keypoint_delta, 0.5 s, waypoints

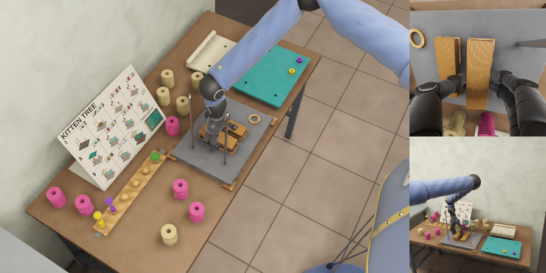R 40 1422 975, 5 98 17, -52 17 -84, 43, tips 0 -33 176, 15 32 178, -15 32 178. Base. Camera 1501, -1 83 56, 100 1 0

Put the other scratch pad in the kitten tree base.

R504510498489505481505497506t500521493i500482495m500482495 B500500500
